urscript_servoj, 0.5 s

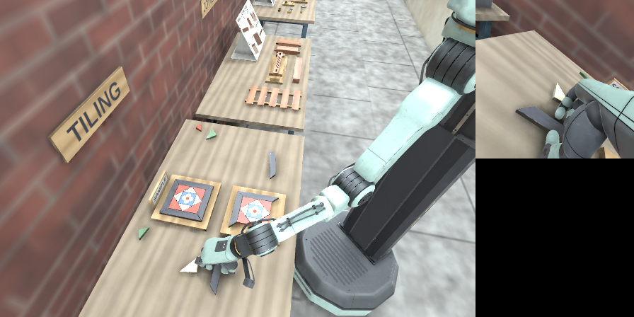R joints -2 28 71 -26 -72 46, 751 -53 5, 1 0 -100, 74 -67 1, 13, tips 22 34 129, 23 80 130, 8 52 89, -13 48 80. Torso joints 664. Base. Camera 860 267 894, -34 -59 -74, -87 50 0
servoj([-0.0285, 0.4847, 1.2464, -0.4578, -1.2611, 0.8036])
rq_move(226)
set_thumb([0.022, 0.034, 0.129])
set_index([0.023, 0.080, 0.130])
set_middle([0.008, 0.052, 0.089])
set_ring([-0.013, 0.048, 0.080])
set_torso([0.664])
set_base([0.000, 0.000, 0.0000])

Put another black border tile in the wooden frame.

rq_move(244)
set_thumb([0.022, 0.038, 0.129])
set_index([0.024, 0.070, 0.130])
set_middle([0.008, 0.052, 0.088])
set_base([0.000, 0.000, 0.0001])
